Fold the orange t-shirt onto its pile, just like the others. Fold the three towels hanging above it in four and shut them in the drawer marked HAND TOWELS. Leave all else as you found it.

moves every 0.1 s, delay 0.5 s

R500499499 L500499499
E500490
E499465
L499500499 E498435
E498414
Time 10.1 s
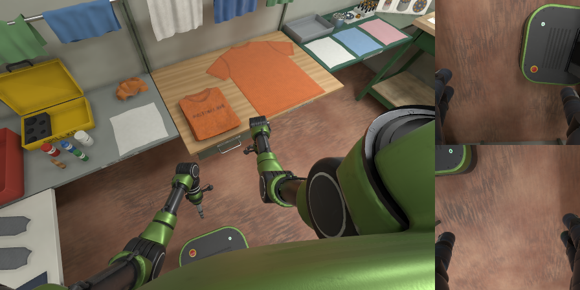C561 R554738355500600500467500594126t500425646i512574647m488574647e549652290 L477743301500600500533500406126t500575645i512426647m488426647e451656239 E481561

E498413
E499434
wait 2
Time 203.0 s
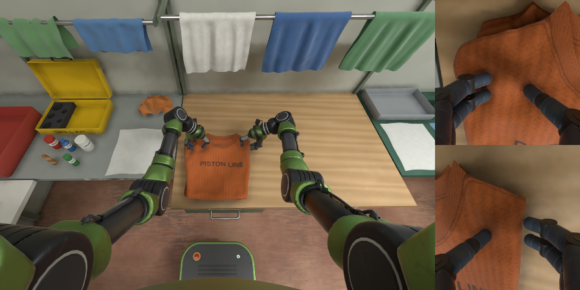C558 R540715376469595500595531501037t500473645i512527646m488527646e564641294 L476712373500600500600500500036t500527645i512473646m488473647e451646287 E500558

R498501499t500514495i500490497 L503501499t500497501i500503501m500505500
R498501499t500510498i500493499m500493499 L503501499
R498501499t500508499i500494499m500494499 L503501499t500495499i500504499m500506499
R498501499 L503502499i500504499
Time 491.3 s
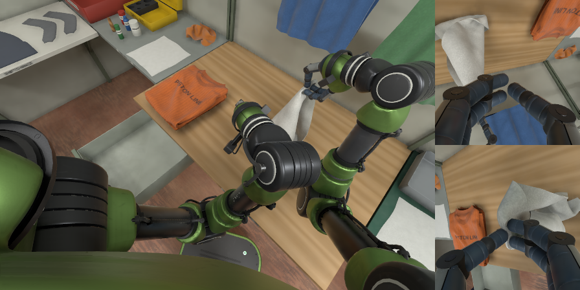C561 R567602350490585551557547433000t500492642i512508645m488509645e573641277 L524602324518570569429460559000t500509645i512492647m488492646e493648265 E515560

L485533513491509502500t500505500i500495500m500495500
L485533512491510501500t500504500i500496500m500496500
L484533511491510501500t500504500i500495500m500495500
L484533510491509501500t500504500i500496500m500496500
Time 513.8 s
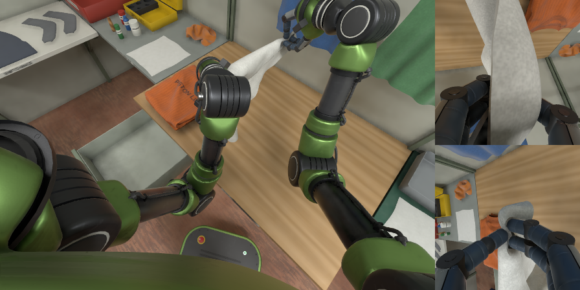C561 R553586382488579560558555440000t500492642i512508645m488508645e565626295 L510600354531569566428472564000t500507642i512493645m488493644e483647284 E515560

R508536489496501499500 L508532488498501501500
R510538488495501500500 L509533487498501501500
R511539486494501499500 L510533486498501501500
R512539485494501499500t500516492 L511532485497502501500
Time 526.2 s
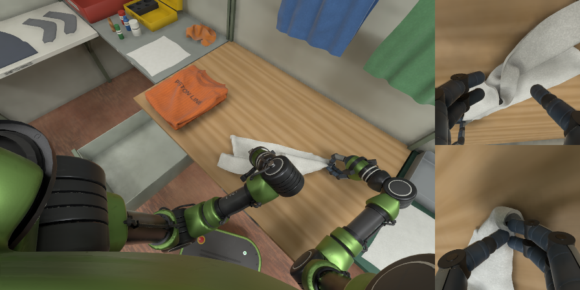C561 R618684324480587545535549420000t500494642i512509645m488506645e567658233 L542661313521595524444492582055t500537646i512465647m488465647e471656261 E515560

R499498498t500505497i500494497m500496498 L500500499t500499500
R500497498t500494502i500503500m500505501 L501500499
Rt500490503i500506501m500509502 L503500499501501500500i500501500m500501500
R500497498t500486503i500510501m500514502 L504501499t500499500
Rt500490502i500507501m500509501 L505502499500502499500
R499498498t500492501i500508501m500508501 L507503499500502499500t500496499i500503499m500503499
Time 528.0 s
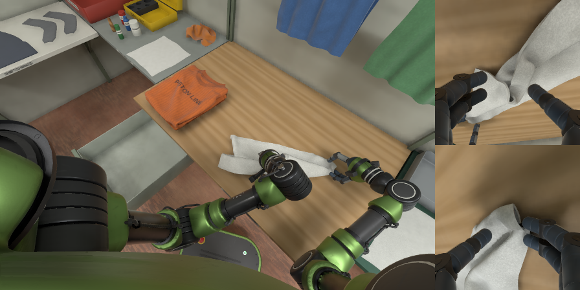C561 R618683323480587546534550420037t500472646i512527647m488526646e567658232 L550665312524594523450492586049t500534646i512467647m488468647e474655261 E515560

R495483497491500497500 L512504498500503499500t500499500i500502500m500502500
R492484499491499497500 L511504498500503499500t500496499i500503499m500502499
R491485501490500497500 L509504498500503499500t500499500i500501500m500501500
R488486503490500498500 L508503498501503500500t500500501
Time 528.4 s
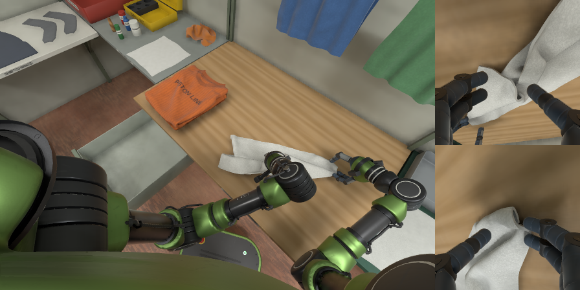C561 R619681321482589543535546418039t500471646i512527647m488527646e568658233 L555667312525594522454492588047t500533646i512468647m488468646e476655261 E515560

R487486505490500499500 L507502498t500500501
R486488506491500499500 L505501499500502500500i500501500m500501500
R487491506492500499500 L504501499i500499500m500500501
R489494504494500499500 L502500499500501499500i500501500m500501500
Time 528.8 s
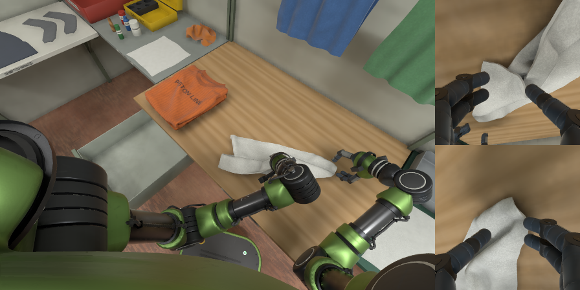C561 R619675319486594532537535414039t500471646i512527647m488528646e569657235 L560668311527594521458492590043t500530645i512470646m488470646e478654262 E515560

R492495503496500500500 L501500499m500501500
hold
R498498500499500500500
hold
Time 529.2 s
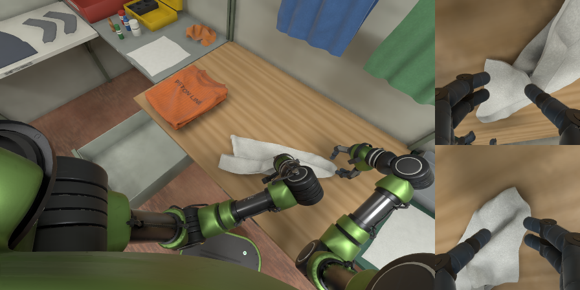C561 R615670321488597521537524410039t500471646i512527647m488528646e572656239 L563670311528594521460491591041t500529646i512471646m488471646e479654262 E515560

hold
R500500500500499500500 L501500499
R501501500499498501500 L503502499500500501500
R504503500498496501500 L506504499500501502500
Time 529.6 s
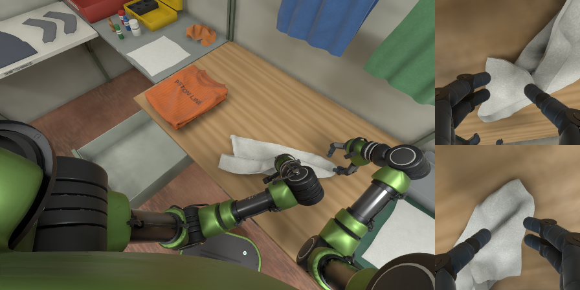C561 R612669322489598515537518409039t500471646i512527647m488528646e572656241 L564670310528594521461492592040t500529646i512472646m488472647e479654261 E515560

R507505501498495502500 L509507499500501503500
R510507502497493503500 L513510499501501503500
R511508502497492503500 L516512499501501504500
R512509503496491503500 L518512499500501505500
R511509502496491504500 L518512499500501505500
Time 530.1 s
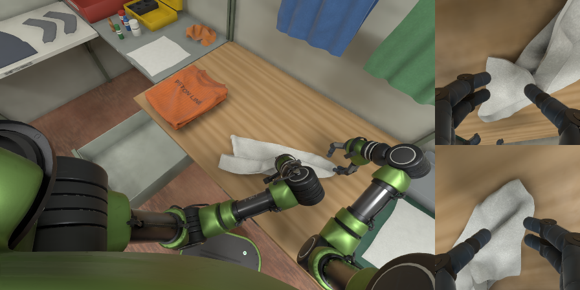C561 R612669322488598514538517409039t500471646i512527647m488528646e573656242 L565670310528594521461492592040t500529646i512472646m488472647e480654262 E515560

R511508502497492504500 L516510499500501504500
R509506501497493503500 L513509499501501503500
R506504501498495502500 L509507499
R504502501 L506504499500500501500
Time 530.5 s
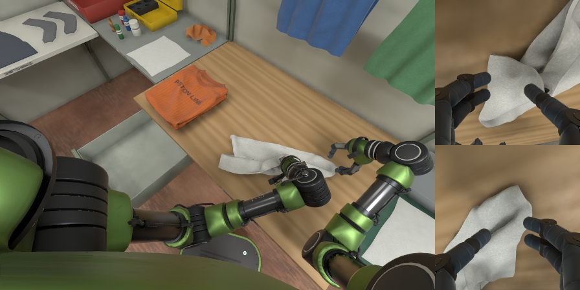C561 R616671323484598509545515412039t500471646i512527647m488528646e577654245 L569674310525595521463489592040t500529646i512472646m488472647e484652262 E515560

hold
R500500499500499500500 L500500499
hold
hold
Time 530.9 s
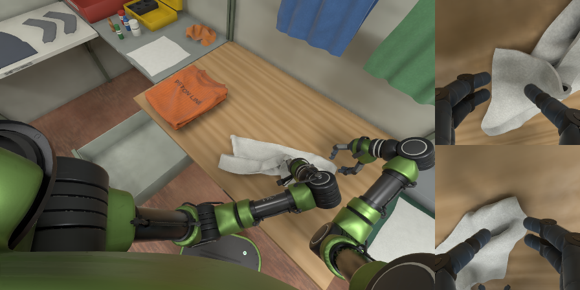C561 R619675323479598503553514416039t500471646i512527647m488528646e582652250 L575678310519596521464487593040t500529646i512472646m488472647e490650263 E515560

hold
R498500499500500499500t500498500i500502500m500502500 L499500499t500501499i500499500m500499500
R498501498 L499501499
R497503496501499498500t500499500 L499503500500500501500
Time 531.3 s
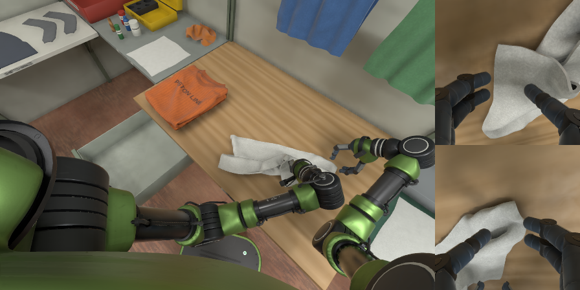C561 R621676324478598502555514418039t500471646i512527647m488528646e584651251 L577679310518596521465487593040t500529646i512472646m488472647e491649263 E515560

R496505494501498498500 L499505500
R495508492502498498500 L499507500500500501500
R495511493502498498500 L499508500500500501500
R496513495502499497500 L498509500500500501500
R497514497 L499509500500500501500
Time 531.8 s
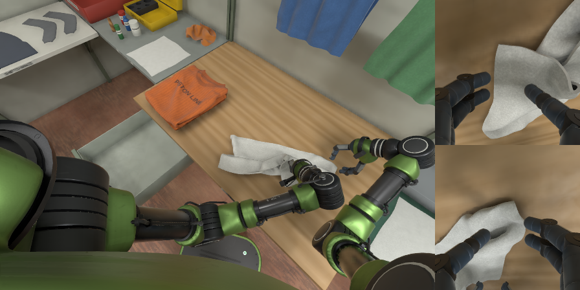C561 R621676323478598501555513418041t500470646i512529647m488529646e584651251 L577679310518596521465487593041t500530645i512471646m488471647e491649263 E515560

R497514499501500498500 L499508500500500501500
R498512500 L499507500500500501500
R498509500501500499500 L499505500
R498506500
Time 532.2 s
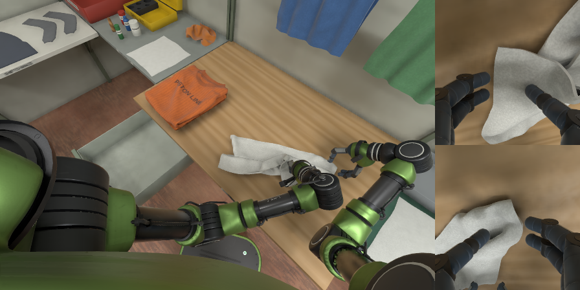C561 R619679321481598503558514419042t500470646i512529647m488529646e581653248 L577682310517596520465486593042t500530645i512471646m488471647e492649263 E515560

L499501500t500500501
hold
hold
hold
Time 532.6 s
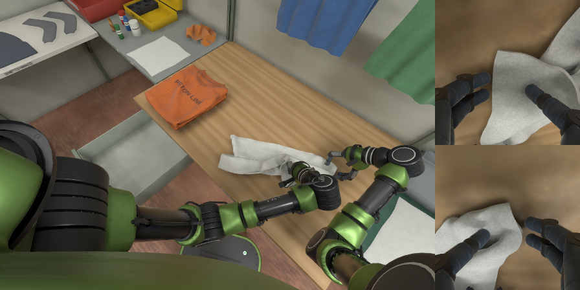C561 R619684321483598504558513420042t500470646i512529647m488529646e579654246 L577685311515597520465486593042t500530645i512471646m488471647e492649263 E515560

Li500500501
R499500499
R499501500 L499501500
R499502500 Li500499501
R498503500
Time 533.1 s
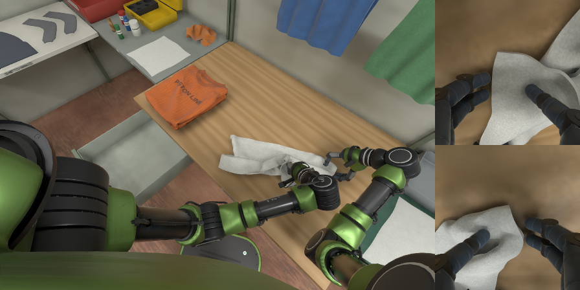C561 R619686321483599505558514420042t500470646i512529647m488529646e578654246 L577686311515597520465486593042t500530646i512471646m488471647e492648263 E515560

hold
Rt500502500i500498500m500497500 Lt500499499i500500501
R498501500t500504499i500497500 L499502501t500495499i500503500m500503500
R498501501501500501500t500509498i500494499m500494499 L498501502t500491498i500506499m500506499
R497501502t500516495i500488497m500489497 L498501503501500501500t500486497i500510498m500510498
R497501502t500519493i500484496m500486496 L498501503t500481494i500516496m500515496
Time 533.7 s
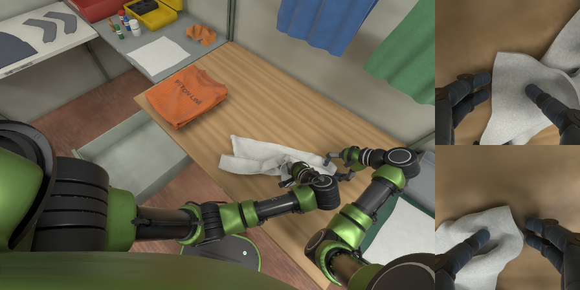C560 R619686321484599505558513420042t500470646i512529647m488529646e578654246 L577686311515597520465486593042t500530646i512471647m488471647e492648264 E515560

R497500502502500501500t500515495i500486497m500487497 L498500502t500483494i500514496m500514496
R497499501502500501500t500510497i500490498m500490498 L498500502502500500500t500491497i500510498m500509498
R497500501502500501500m500493499 L498500502503499500500t500501502i500502501m500502501
R497501501502500502500t500501502i500498501m500497501 L498501502503499501500t500506505i500497503m500497503
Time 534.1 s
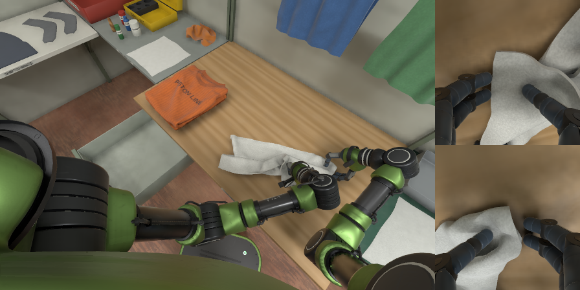C560 R619687322484599505558513420036t500474645i512527646m488526646e578654246 L577686311515597520465486593036t500526645i512473646m488473646e492648264 E515560

R497502502503500502500t500496504i500502503m500502502 L498501502503499501500i500497502
R497503502503500502500i500502502 L499502502503499501500t500502502i500500501m500500501
R497503502503500502500t500498502i500500501m500500501 L499502502504499501500t500499500m500502500
R497503502504500503500t500501500i500499501m500498500 L499502502504499501500t500496499i500503500m500504499
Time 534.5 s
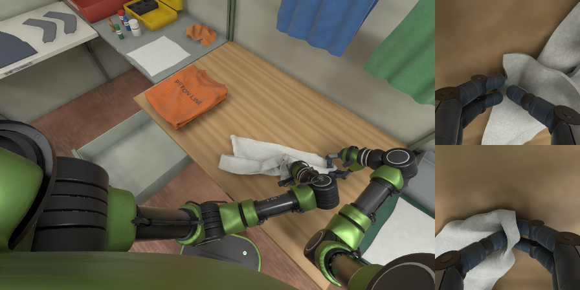C561 R618687322482598506558516420002t500493639i512511642m488512643e578654245 L577687312514597522465484592001t500507639i512489643m488488643e492648264 E515560

R497503502504501503500t500506498i500496500m500494499 L498502503505499502500t500492497i500506499m500506498
R497502502504501503500t500508497i500495499m500493498 L498502502505499502500t500490496i500508498m500508498
R497501501504501504500t500509496i500494498m500492497 L498501502505499502500t500489495i500508497m500509497
R497501501505500504500t500511495i500492498m500491496 L498500502506499501500t500491496i500508497m500508497
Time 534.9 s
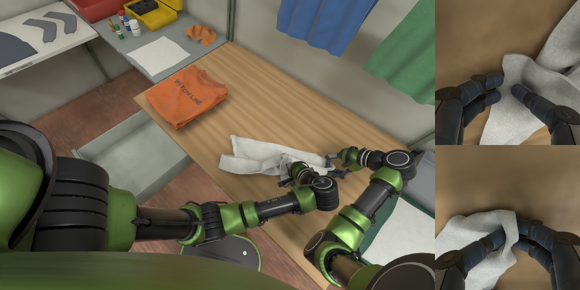C561 R617688323480598509558519421005t500490642i512511644m488513645e578654245 L577687313513596525464481591009t500513644i512487645m488486645e492648264 E515560

R497502501505500504500t500511495m500490496 L498500502506499502500t500495499i500505499m500505499
R497501501505501504500 L498501501506499502500t500501502i500500501m500500501
Ri500492498 L499501501t500502502m500499501
R498501500502500502500 L499502501t500500501i500501501m500500501
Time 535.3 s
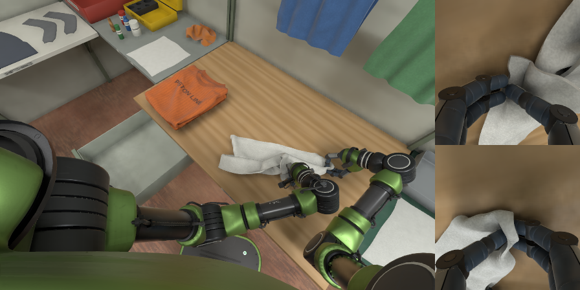C560 R617688324478596514556525421000t500492642i512509643m488510645e577654244 L576687314510595530463475590000t500506641i512492644m488491644e493648263 E515560

R498502500 L499502501501500500500t500497499i500503500m500503499
Rt500512494i500492497m500490496 Lt500495498i500504499m500504499
Lt500493497i500505499m500506498
Lt500491496i500507498m500507497
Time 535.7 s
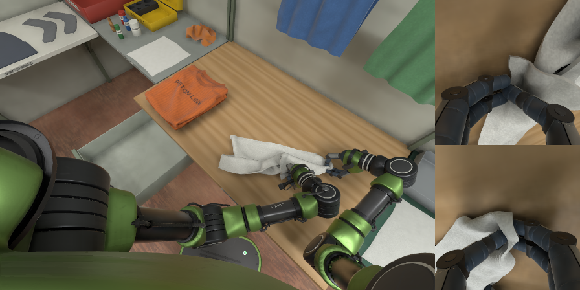C561 R616688325473594520555532423000t500493642i512508643m488509644e577655243 L576688315508593537463468587000t500503641i512495643m488494644e494648262 E515560

Lt500490495i500508497m500508496
Lt500489494i500509496m500509496
hold
hold
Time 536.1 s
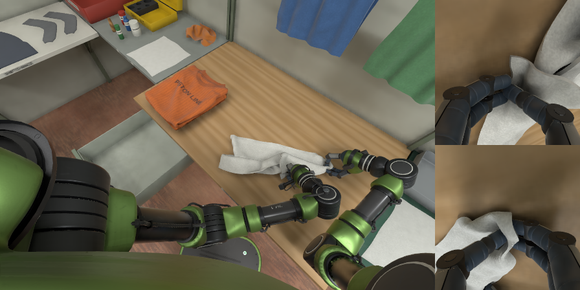C560 R616688325472593522554534423000t500492642i512507643m488509645e577655243 L576688316507592539463466586000t500503642i512496644m488495644e494648262 E515560

L499500500
L499499500499500499500t500490495i500508497
L499497500497500499500t500495497i500504498m500504498
L499494500496500498500t500505502i500496501m500497501
L499491500495500497500t500514504i500489503m500489503
L498489501494500496500t500512503i500491502m500491502
L498488501493500496500t500513503i500489502m500488502
L498488501492500496500t500505501i500495501m500495501
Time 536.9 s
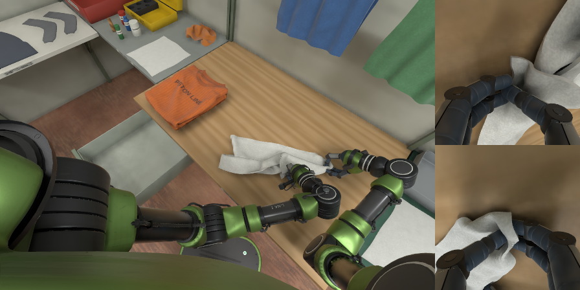C560 R616688325472593522554534423000t500492642i512507643m488509645e577655243 L576688316507592539463466587000t500502641i512497644m488496644e494648262 E515560

L498489500492499496500t500508500i500492500m500492500
L496490501492499496500t500504500i500496500m500497500
L493491502492499496500t500508500i500492500m500492500
L491491503492499496500t500504500i500496500m500496500
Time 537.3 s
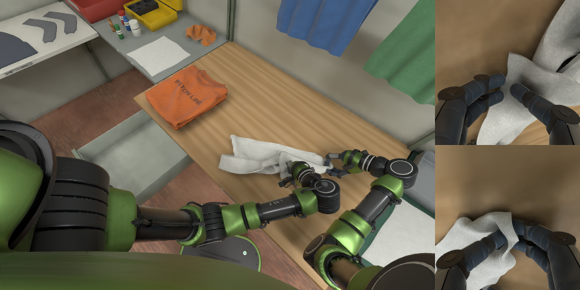C560 R616688325472593522554534423000t500492642i512507643m488509645e577655243 L576685316511594532462474589008t500513645i512488646m488488646e493648263 E515560

L489492503493499496500t500508500i500492500m500492500
L489492503493499496500t500503500i500497500m500497500
L488494503494499497500t500508500i500492500m500492500
L490496502495499497500t500504500i500496500m500496500
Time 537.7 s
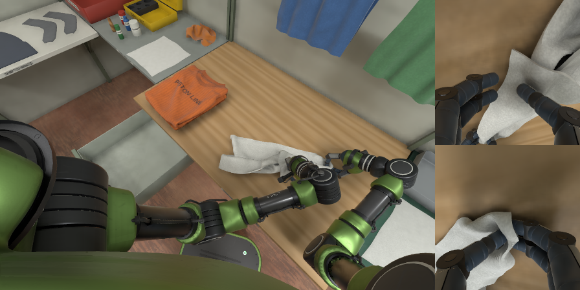C561 R616688325472593522554534423000t500492642i512507643m488509645e577655243 L575681316515596523460485590022t500520645i512481647m488481647e492648265 E515560

L492498501496500498500t500508500i500492500m500492500
L495498501
hold
hold
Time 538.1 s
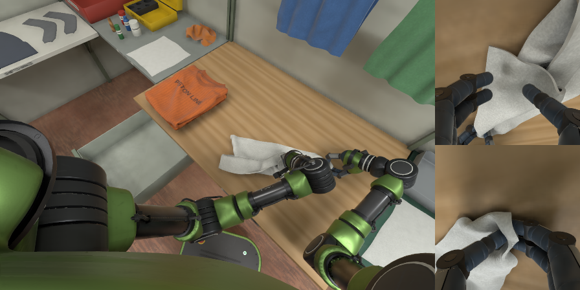C561 R616688325472593522554534423000t500492642i512507643m488509645e577655243 L572679317520597514458495591036t500527645i512474647m488474647e490649266 E515560

hold
hold
L500499499t500498500i500502500m500502500
L501499498500502500500t500494499i500505499m500505499
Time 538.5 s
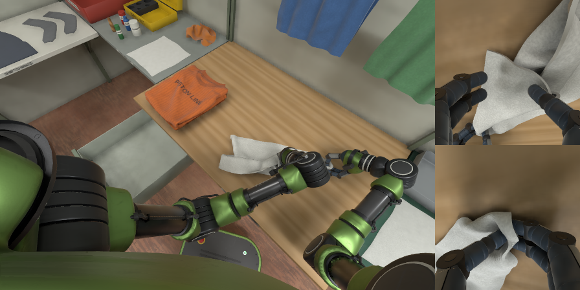C561 R616688325472593522554534423000t500492642i512507643m488509645e577655243 L570678317522597510458500591050t500535645i512467647m488467647e488650267 E515560

L504500496500504501500t500498500i500502500m500502500
L506501494500505502500t500493499i500506499m500506499
L508503492500506503500t500499500i500501500m500501500
L509505491500507503500t500494499i500505499m500505499
L508506492500507503500t500499500i500501500m500501500
L507508494499506504500t500496500i500503500m500503500
L505509496499505504500t500500501i500500501m500500501
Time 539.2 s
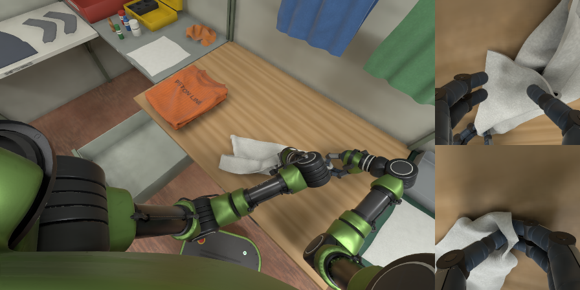C561 R616688325472593522554534423000t500492642i512507643m488509645e577655243 L570678317522597510460500592046t500532645i512469646m488469646e488650267 E515560

L503510497499503504500t500496500i500503500m500503500
L501510498499501503500t500499500i500501500m500501500
L500511499499500503500t500496499i500504499m500504499
L499509500499500502500t500499500i500501500m500501500
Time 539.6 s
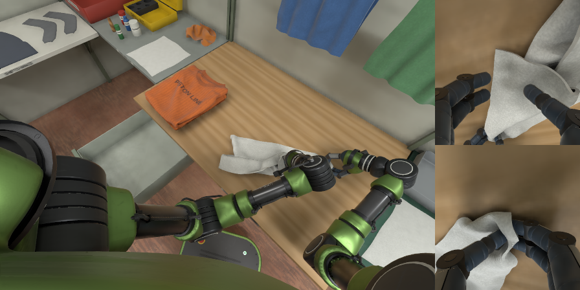C561 R616688325472593522554534423000t500492642i512507643m488509645e577655243 L574679314519598508467498595038t500528644i512472646m488472646e490649267 E515560

L499506500t500497500i500503500m500503500
L499503500500500501500t500503501i500499501m500499501
hold
Lt500504501
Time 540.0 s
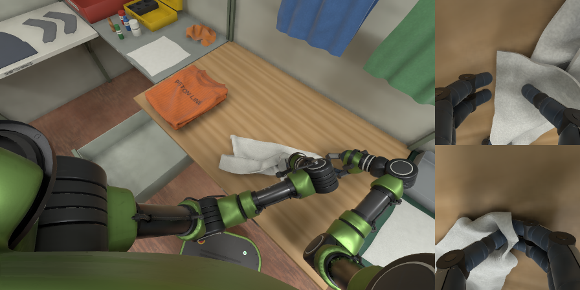C561 R616688325472593522554534423000t500492642i512507643m488509645e577655243 L575683313514599506472498596034t500525645i512474646m488474646e492648267 E515560

Lt500503501
Lt500503501
hold
hold
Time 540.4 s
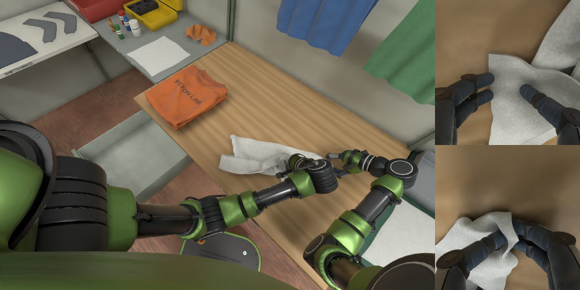C561 R616688325472593522554534423000t500492642i512507643m488509645e577655243 L575686313512599505472498596030t500523645i512476646m488476646e493648267 E515560

L499501500
hold
hold
hold
L499501500
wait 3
L499502499501500500500
L499503499502500502500
L499503499504500503500t500501500
L499503499505500503500
L499502499505500502500
hold
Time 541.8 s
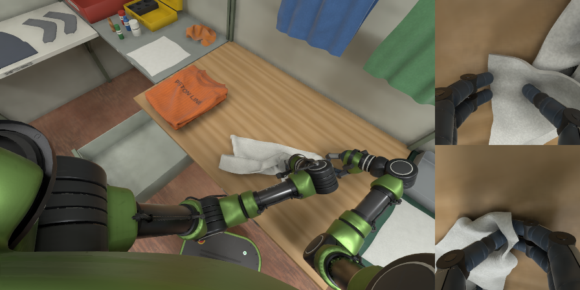C560 R616688325472593522554534423000t500492642i512507643m488509645e577655243 L575686313511599506472498596035t500527646i512475647m488475647e493647267 E515560

Lt500498500i500502500m500502500
L498502501t500493498i500505499m500506498
L498502502t500486496i500510498m500511497
L498501503501500500500t500481493i500514496m500515495
